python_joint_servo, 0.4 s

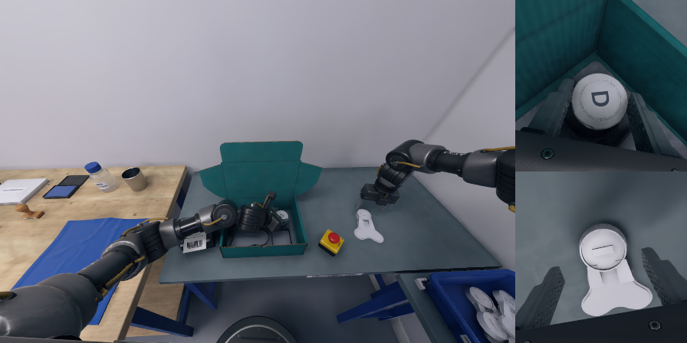R joints 93 43 -124 73 -60 11 -49, 570 -448 913, -1 0 -100, -15 -99 0, 80. L joints 43 15 -70 98 -32 -47 -113, 527 -77 900, 48 -57 -67, -76 -65 0, 55. Torso joints 824. Base. Camera 133 4 1524, 72 3 -69, 4 -100 0
right.servo_j([1.622, 0.744, -2.167, 1.269, -1.044, 0.199, -0.853])
right.gripper.move(0.080)
left.servo_j([0.750, 0.255, -1.215, 1.702, -0.553, -0.821, -1.981])
left.gripper.move(0.055)
torso.move(0.824)
base.move(0.000, 0.000, 0.000)

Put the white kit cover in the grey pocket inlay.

right.servo_j([1.622, 0.744, -2.167, 1.270, -1.044, 0.198, -0.851])
left.servo_j([0.739, 0.272, -1.224, 1.702, -0.524, -0.806, -2.003])
left.gripper.move(0.045)
